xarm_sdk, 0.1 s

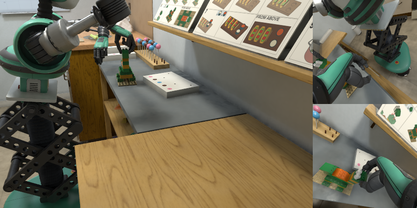R 420 34 994, 3 2 -100, 99 -17 2, 25, tips 14 24 124, 24 64 126, 5 65 125, -10 43 56, -22 42 51. L 310 237 903, 0 0 -100, 43 90 0, 26, tips 15 -26 124, 24 -67 125, 6 -67 126, -10 -40 66, -22 -39 59. Base. Camera 162 -1233 1267, 29 87 -40, 95 -32 -1
right.set_servo_cartesian([420.0, 34.5, 993.9, 178.8, -1.6, 80.4])
right.set_gripper_position(221)
right.move_thumb(13.9, 24.4, 124.1)
right.move_index(23.6, 63.7, 125.6)
right.move_middle(5.1, 65.0, 124.6)
right.move_ring(-10.0, 43.5, 55.6)
right.move_little(-22.0, 42.0, 50.5)
left.set_servo_cartesian([309.9, 236.7, 903.0, -179.9, 0.3, 154.7])
left.set_gripper_position(228)
left.move_thumb(15.0, -26.3, 124.2)
left.move_index(23.8, -67.1, 125.4)
left.move_middle(6.2, -67.0, 125.6)
left.move_ring(-10.2, -40.5, 65.7)
left.move_little(-21.7, -39.4, 59.3)
base.move(0.0, 0.0, 0.0)

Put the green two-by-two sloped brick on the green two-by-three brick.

right.set_servo_cartesian([420.1, 35.4, 981.7, 179.1, -1.2, 80.6])
right.set_gripper_position(89)
right.move_thumb(18.8, 58.9, 111.1)
right.move_index(21.1, 45.3, 119.1)
right.move_middle(5.0, 50.0, 118.6)
right.move_ring(-10.1, 43.7, 55.4)
right.move_little(-21.6, 42.0, 50.5)
left.set_servo_cartesian([310.8, 237.7, 903.3, -179.8, 0.3, 154.7])
left.set_gripper_position(236)
left.move_thumb(15.0, -24.8, 124.2)
left.move_index(23.8, -68.6, 125.4)
left.move_middle(6.2, -68.4, 125.6)
left.move_ring(-10.2, -40.2, 65.9)
left.move_little(-21.5, -39.4, 59.4)
base.move(0.1, 0.1, 0.0)
